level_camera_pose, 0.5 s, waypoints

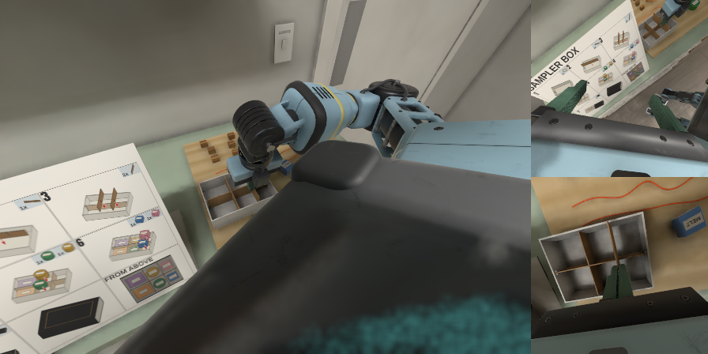R -34 406 324, -10 98 19, 90 1 44, 1. L -284 142 -27, -2 80 61, 90 28 -34, 110. Base. Head -49 49. Camera 1375, 0 76 66, 100 0 0
R492601331490598519590501544001 L429536243498580561590528466110 B500500500 E500500

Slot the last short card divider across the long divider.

R492605331490598519590500544000 L429536243498580560590528466110
